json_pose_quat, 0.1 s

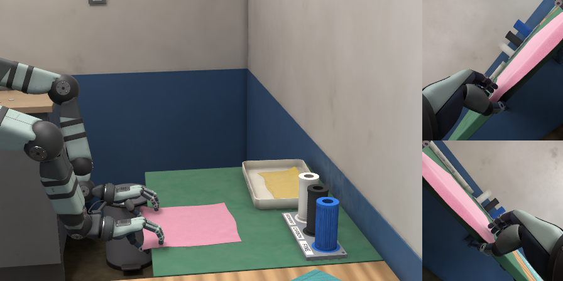R 591 -95 2, 64 0 -77, 77 2 64, 35, tips 13 14 105, 18 63 106, 3 60 106, -10 61 102. L 589 114 2, 64 1 -77, -77 -1 -64, 30, tips 12 -17 104, 18 -59 105, 3 -61 105, -11 -60 102. Base. Camera 564 -1656 780, 11 95 -30, 99 -12 -1
{"right": {"position": [0.591, -0.095, 0.002], "rotation": [0.242, 0.659, 0.671, 0.240], "gripper": 0.035, "thumb": [0.013, 0.014, 0.105], "index": [0.018, 0.063, 0.106], "middle": [0.003, 0.060, 0.106], "ring": [-0.010, 0.061, 0.102]}, "left": {"position": [0.589, 0.114, 0.002], "rotation": [0.242, -0.671, 0.660, -0.238], "gripper": 0.030, "thumb": [0.012, -0.017, 0.104], "index": [0.018, -0.059, 0.105], "middle": [0.003, -0.061, 0.105], "ring": [-0.011, -0.060, 0.102]}, "base": [0.000, 0.000, 0.000]}

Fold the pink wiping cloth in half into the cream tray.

{"right": {"position": [0.589, -0.094, 0.003], "gripper": 0.026, "thumb": [0.013, 0.019, 0.105], "index": [0.018, 0.057, 0.105], "middle": [0.003, 0.054, 0.106], "ring": [-0.010, 0.056, 0.102]}, "left": {"position": [0.587, 0.114, 0.003], "gripper": 0.023, "thumb": [0.012, -0.021, 0.104], "index": [0.018, -0.055, 0.105], "middle": [0.003, -0.056, 0.105], "ring": [-0.011, -0.056, 0.102]}}
